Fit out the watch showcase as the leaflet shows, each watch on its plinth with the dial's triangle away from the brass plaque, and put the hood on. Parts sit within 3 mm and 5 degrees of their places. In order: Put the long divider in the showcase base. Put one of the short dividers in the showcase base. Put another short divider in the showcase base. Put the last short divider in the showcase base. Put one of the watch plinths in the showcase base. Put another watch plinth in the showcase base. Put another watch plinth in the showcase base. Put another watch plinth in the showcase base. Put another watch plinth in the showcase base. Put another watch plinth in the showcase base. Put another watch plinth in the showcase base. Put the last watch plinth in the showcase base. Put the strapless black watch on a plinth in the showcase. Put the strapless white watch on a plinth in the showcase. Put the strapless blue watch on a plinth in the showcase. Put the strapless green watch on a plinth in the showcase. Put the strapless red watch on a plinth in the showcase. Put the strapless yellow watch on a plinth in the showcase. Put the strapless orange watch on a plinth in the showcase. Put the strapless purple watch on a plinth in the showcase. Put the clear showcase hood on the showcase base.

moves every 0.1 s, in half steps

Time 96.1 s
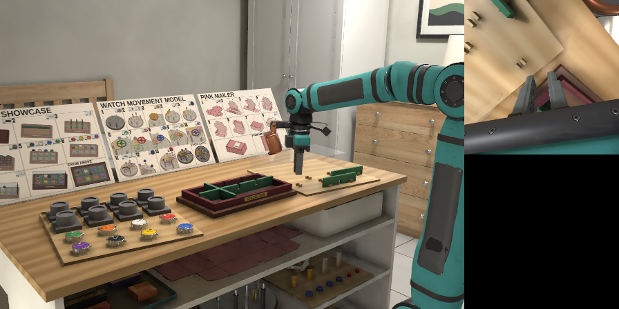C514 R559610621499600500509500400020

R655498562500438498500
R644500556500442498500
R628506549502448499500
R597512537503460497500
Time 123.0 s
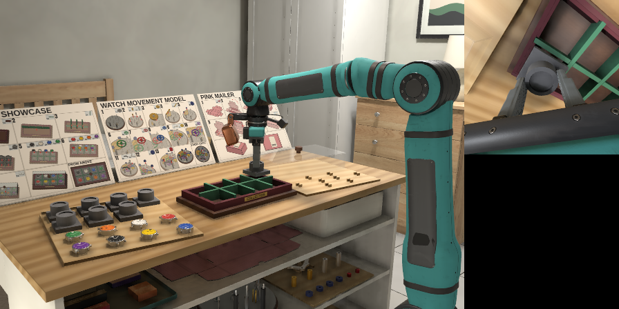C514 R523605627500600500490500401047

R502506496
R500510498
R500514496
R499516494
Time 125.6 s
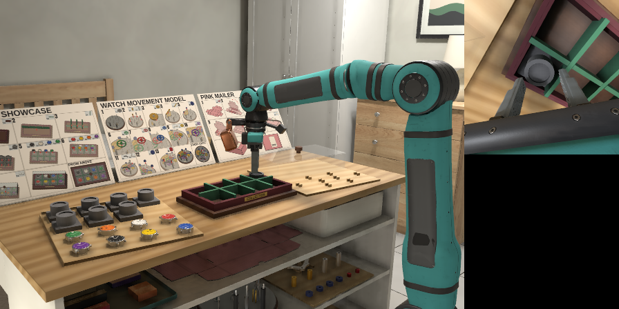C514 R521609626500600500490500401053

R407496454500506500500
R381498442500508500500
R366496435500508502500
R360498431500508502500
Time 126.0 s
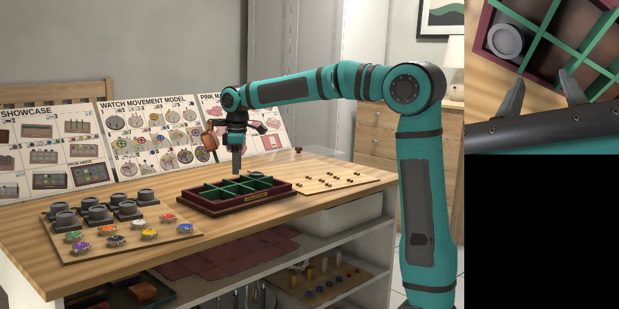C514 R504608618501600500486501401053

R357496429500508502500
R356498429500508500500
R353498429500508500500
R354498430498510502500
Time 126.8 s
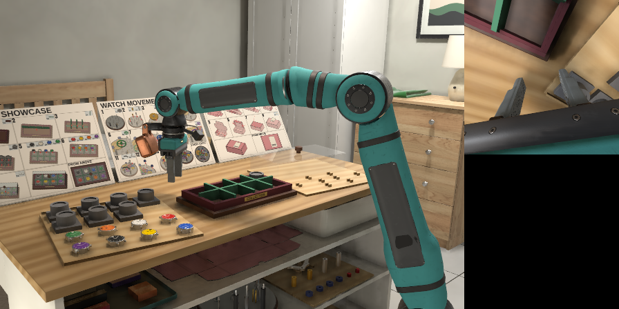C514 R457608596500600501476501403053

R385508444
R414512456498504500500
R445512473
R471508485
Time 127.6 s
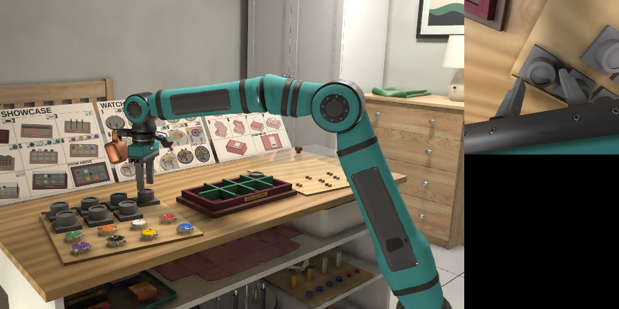C514 R439611587500600501473501404053

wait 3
R502496501
hold
hold
R502498501500500500506
hold
R502502501
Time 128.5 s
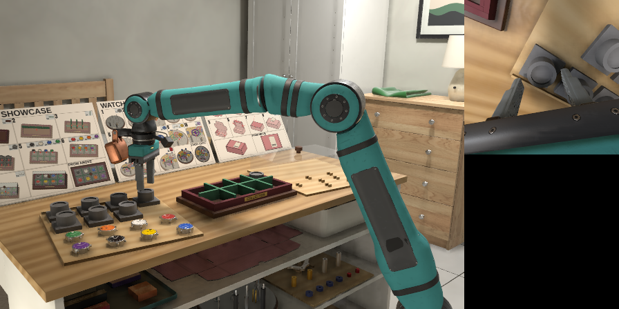C514 R439611587500600501473501404059

R502508501
R502520501
R502528501
R502526501
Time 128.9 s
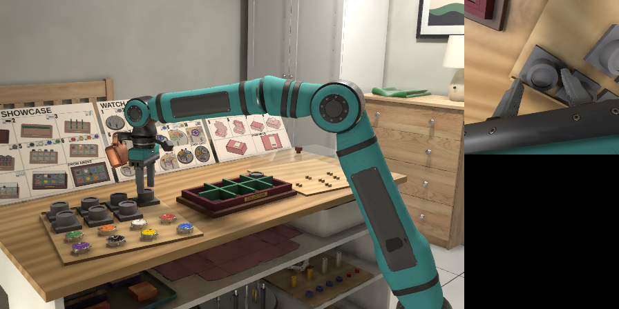C514 R439614588500600501473501404059

R502518499
R502508499
hold
hold
hold
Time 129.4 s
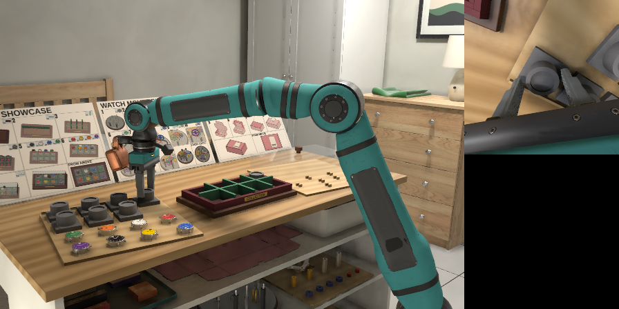C514 R439616588500600501473501404059

R502498499500500500485
hold
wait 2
R502496499
R502488499500500500496
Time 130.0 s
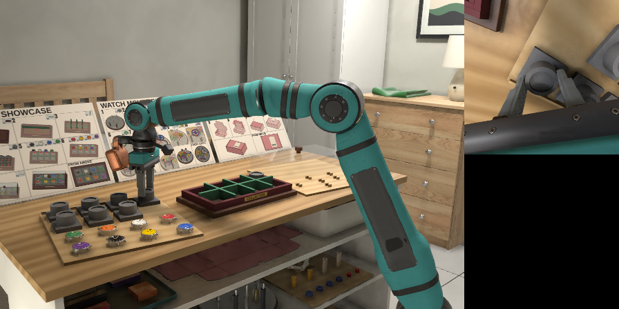C514 R439616588500600501473501404047

R502474499
R504444501
R509420502
R529416506500498500500
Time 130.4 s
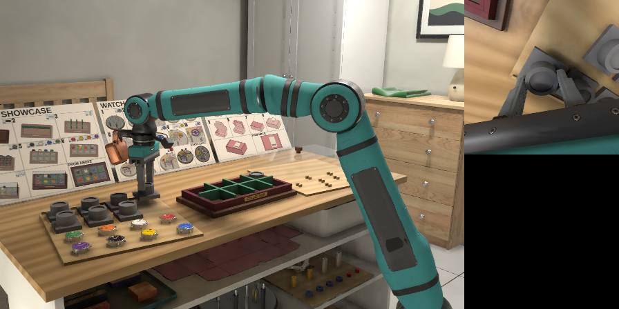C514 R439610588500600501473501404047

R554430514
R589456523500496500500
R621478531500494500500
R642490536500492500500
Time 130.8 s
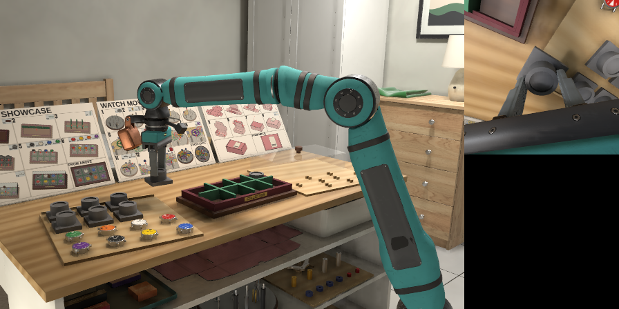C514 R451601591500600500475500403047

R655496538500492500500
R658496539500492500500
R659498539500492498500
R661496540500492498500
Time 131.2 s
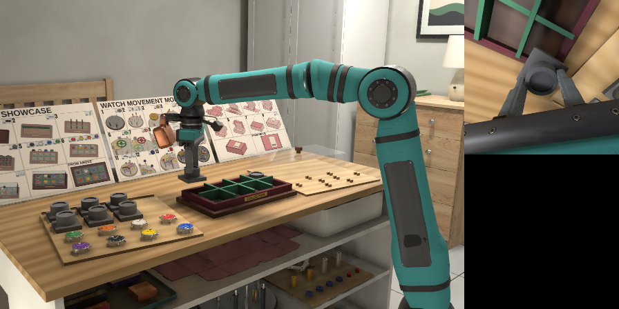C514 R473601597499600500479500402047

R660498540500492498500
R661496539500492500500
R660496539502492500500
R659496539502492500500
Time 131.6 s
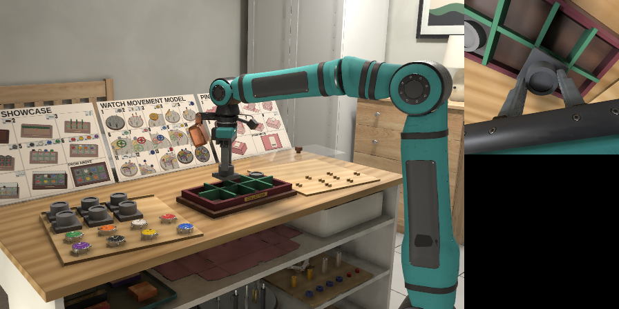C514 R502601604499600500484499401047

R658498539502492498500
R649498538502492498500
R636500533500492498500
R604508527
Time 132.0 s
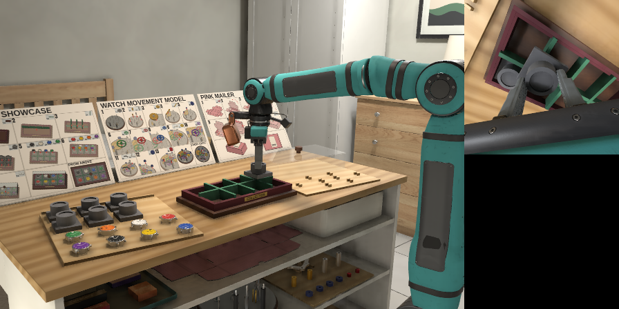C514 R526601610499600500488500401047

R573514518
R539516510
R519514504
hold
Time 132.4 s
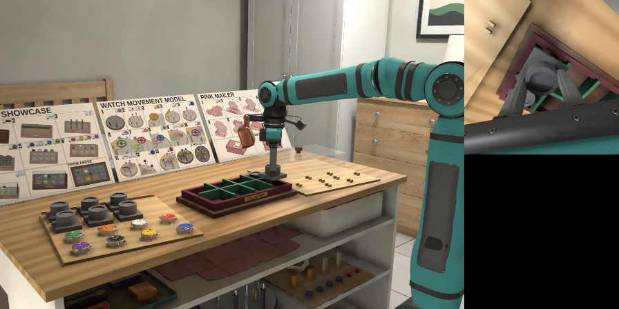C514 R535604613500600500490500401047

hold
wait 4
R500498496
hold
hold
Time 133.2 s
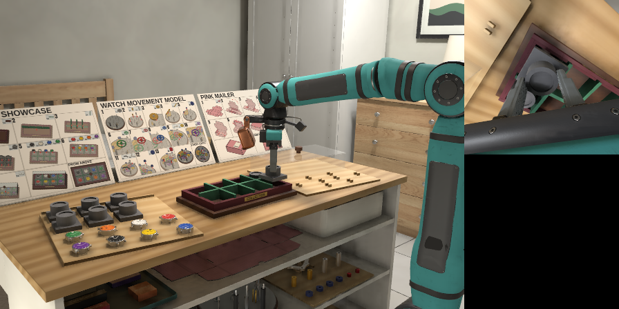C514 R535604613500600500490500401047

hold
hold
R502500498502500500500
R502502498
R502506498
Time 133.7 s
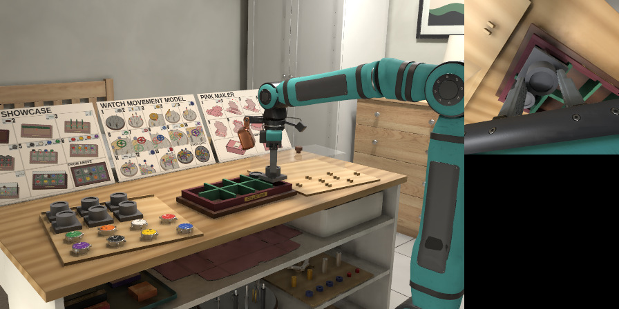C514 R535605613500600500490500401047

R500510498
R498514498
R496518498
R498522498
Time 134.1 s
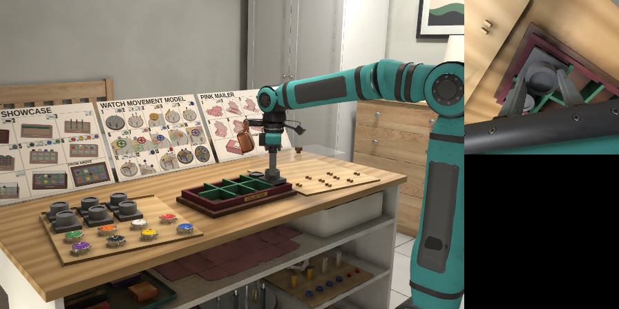C514 R535608613500600501490501401047

R500526498
R502528498
R502526498
R504522498
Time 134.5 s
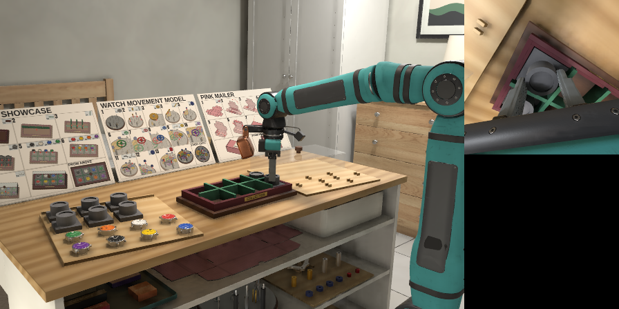C514 R535612613500600500490500401047

R504514498
R502506498
hold
hold
R500500500500500500514
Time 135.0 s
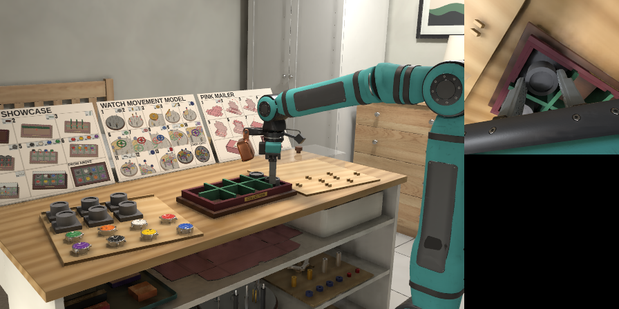C514 R535614612500600501490501401047

R502500500500500500506
hold
R502498498
R502490498
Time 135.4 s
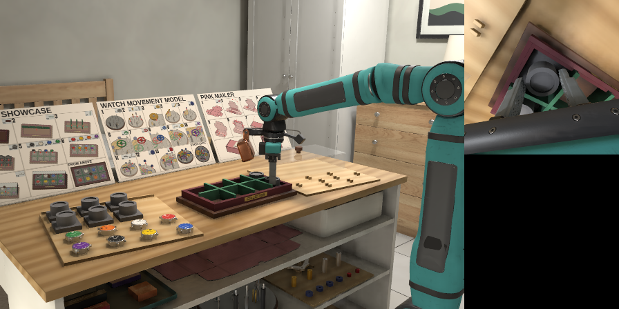C514 R535614613500600500490500401053

R500480498
R498470496
R495464494
R483468488
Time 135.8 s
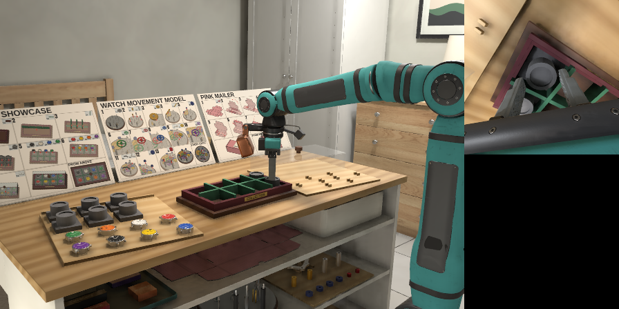C514 R535610612500600500490501401053

R459478476
R425488460500502500500
R393496443500504500500
R370498430500506500500
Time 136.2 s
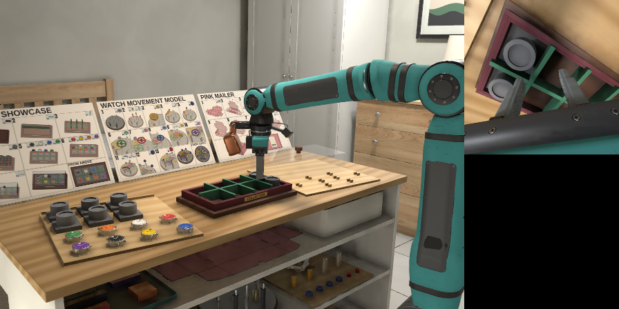C514 R522608606501600501488501401053

R356498422500508502500
R349498418498508502500
R348498418498508502500
R346500418498508502500
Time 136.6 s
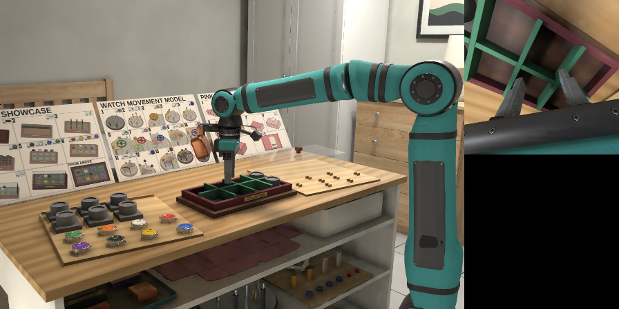C514 R498608593500600501484501401053

R347500419
R348498418500508502500
R347498420500508500500
R346498419498508500500
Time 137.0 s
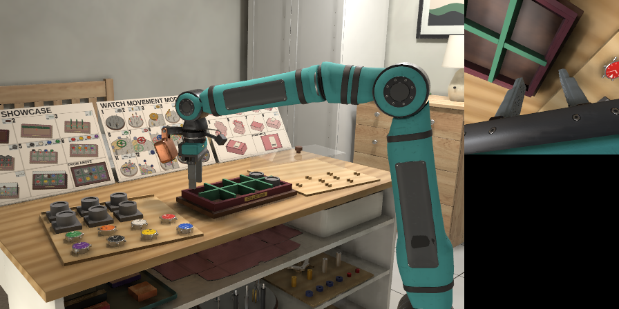C514 R473608580501600501480501402053

R347498419498508500500
R348498418498506502500
R349498419500506502500
R359502424500506502500
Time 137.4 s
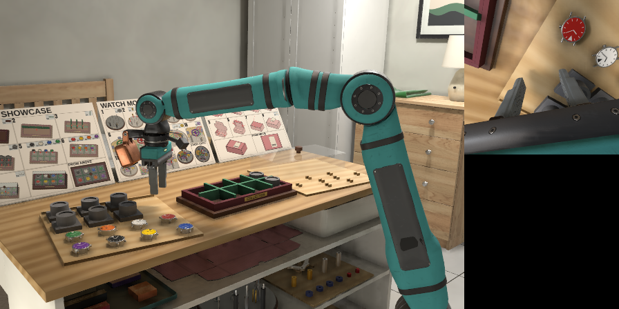C514 R448608567501600501476501403053

R375508433499506502500
R405512450499506502500
R438512467
R466510482
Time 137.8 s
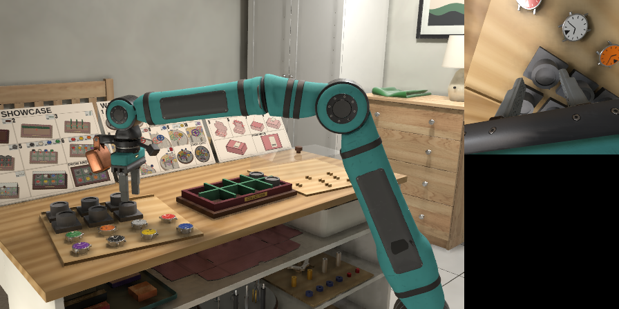C514 R432610559500600501473501404053

hold
hold
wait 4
R503496503
R504496505
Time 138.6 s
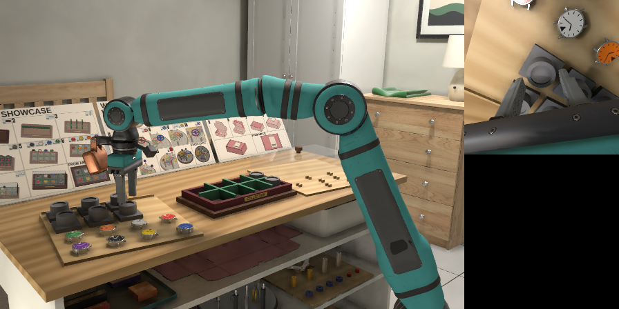C514 R431611558500600500473500404053

hold
hold
hold
R502498499500500500506
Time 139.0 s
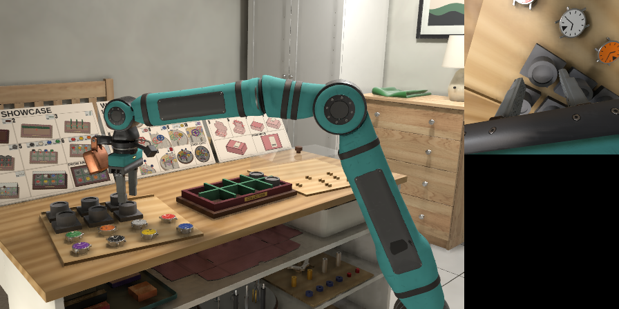C514 R431611559500600500473500404053

hold
R502502499
R502508499
R502520499
